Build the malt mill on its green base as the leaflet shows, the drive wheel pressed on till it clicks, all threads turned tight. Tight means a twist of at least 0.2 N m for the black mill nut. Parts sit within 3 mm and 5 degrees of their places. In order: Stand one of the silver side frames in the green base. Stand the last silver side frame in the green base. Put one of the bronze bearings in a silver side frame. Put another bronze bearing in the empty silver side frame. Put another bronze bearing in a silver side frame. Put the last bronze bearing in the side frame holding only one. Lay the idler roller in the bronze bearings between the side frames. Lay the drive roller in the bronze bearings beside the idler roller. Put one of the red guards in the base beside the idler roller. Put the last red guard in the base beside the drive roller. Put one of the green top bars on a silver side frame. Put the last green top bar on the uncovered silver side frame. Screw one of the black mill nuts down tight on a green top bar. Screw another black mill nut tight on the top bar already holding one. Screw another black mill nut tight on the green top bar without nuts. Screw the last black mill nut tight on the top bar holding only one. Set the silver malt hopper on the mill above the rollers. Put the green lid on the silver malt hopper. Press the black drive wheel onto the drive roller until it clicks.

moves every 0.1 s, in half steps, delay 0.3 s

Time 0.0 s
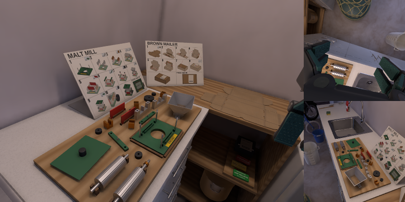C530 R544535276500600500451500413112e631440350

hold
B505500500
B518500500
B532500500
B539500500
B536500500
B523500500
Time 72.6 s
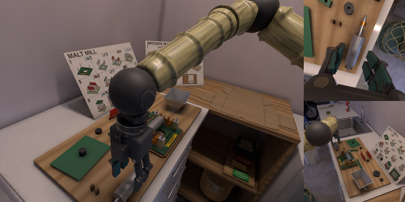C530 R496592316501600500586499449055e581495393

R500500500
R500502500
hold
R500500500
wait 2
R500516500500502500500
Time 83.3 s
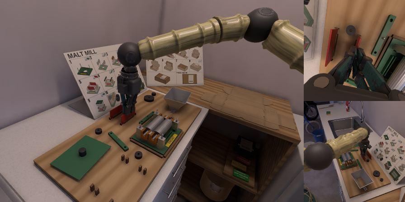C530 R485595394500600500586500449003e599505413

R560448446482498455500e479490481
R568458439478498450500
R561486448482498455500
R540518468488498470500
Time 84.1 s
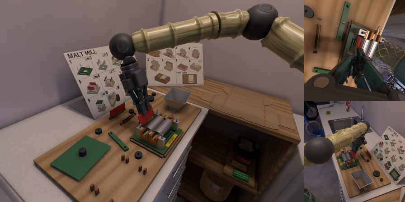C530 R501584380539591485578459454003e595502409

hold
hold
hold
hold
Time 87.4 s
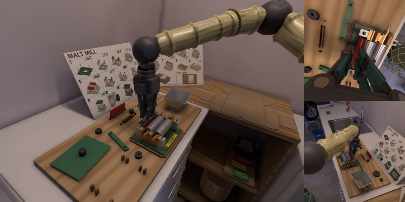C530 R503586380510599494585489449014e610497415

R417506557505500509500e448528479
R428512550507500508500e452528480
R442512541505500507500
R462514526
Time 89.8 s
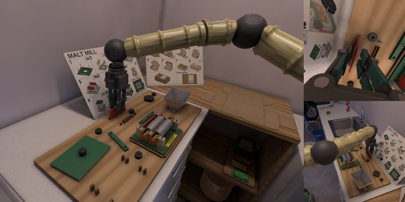C530 R471595402501600500586499448013e588510408

R501480498e502496501
R502458497e507486501
R518436486503500502500e528464504
R538426471506500505500e548446510
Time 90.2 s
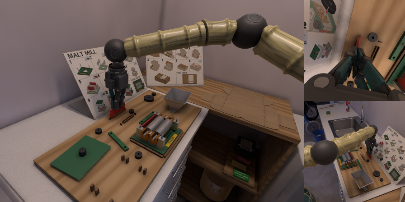C530 R471595402501600500586499448003e588510408

R560434456508500509500
R575452447509500512500
R583470443510500513500e585444521
R585480440511500511500e580454517
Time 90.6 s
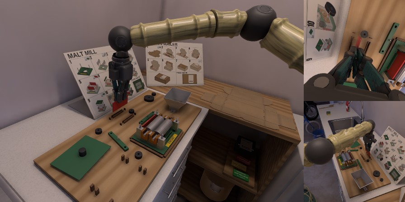C530 R477582398497600503585504448003e594503409

R585486440511500511500e575456511
R585488440510502513500e573458507
R586490438510502513500e569460503
R586494438513500513500e561464500
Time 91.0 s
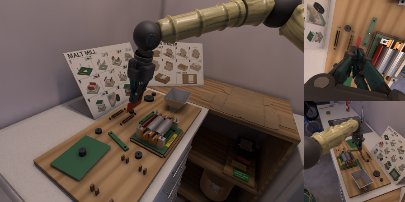C530 R494576386487599511585517449003e612491413

R586500438513500513500e555466498
R582508440511500511500e546472496
R575526447510500510500e530482498
R564544454508500509500e511492499
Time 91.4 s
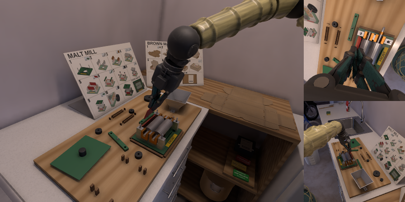C530 R513574373476595520582531451003e627482414

R542550469506500505500e496502499
R521548483503500502500e486510502
R508536493
R502524497
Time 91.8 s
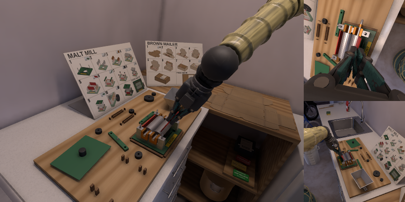C530 R529580363469591527579541454003e634477414

R501512498
R500504500
hold
hold
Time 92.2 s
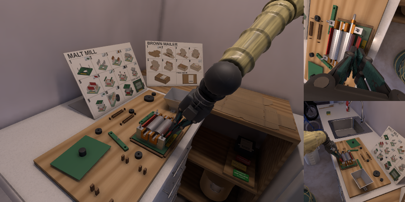C530 R530587362468591528578542454003e631479414

hold
R501506498
R501512498500502500500
R500512500
R500506500
R502504497498500499500
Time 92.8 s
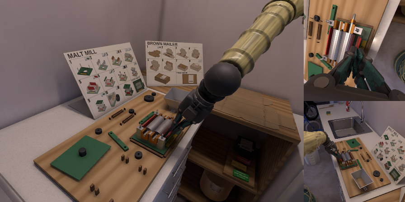C530 R531588362468591528578542454003e631480414

R502502497497500498500
R496500499491500488500
R489500501486500479500e488512503
R485500503483498476500e484520508
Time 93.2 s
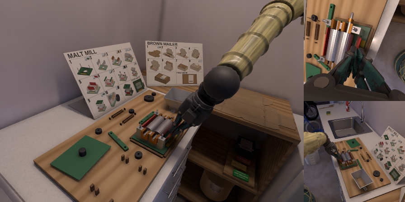C530 R531590362469591528578541453003e630480414

R484502508482498478500e487524510
R487502510481498482500e493528515
R490504510483500486500
R495504506488500493500
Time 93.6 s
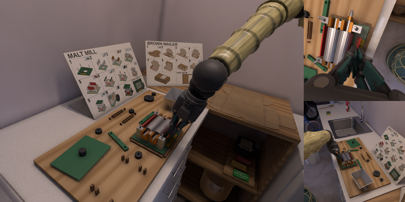C530 R529590362481596520583527450003e628482415

R499504504493500499500
hold
hold
R498500499500500500500
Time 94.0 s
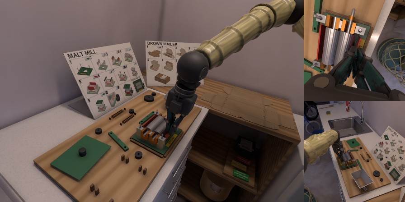C530 R527591364492599507585511449003e628487418

hold
R500498500500500500510
R500498500500500500508
hold
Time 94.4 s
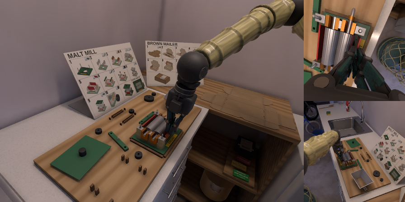C530 R527591364491599506585511449003e628488419

hold
R500496500
R498478499
R492456497500502500500
